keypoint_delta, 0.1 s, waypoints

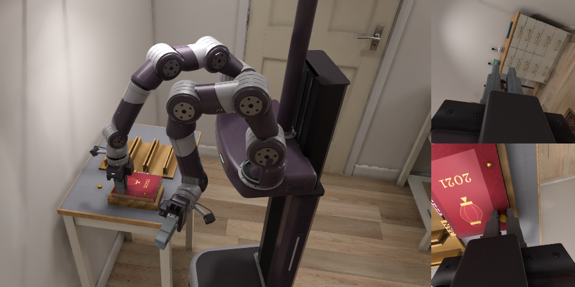R -270 954 968, 0 100 0, -19 0 -98, 15. L -95 809 635, -34 7 -94, -10 99 11, 14. Base. Camera 1018, 3 61 79, 100 -5 0

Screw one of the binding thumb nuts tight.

R500500500511500474488500524 L500500501500500499500500499 B500500500
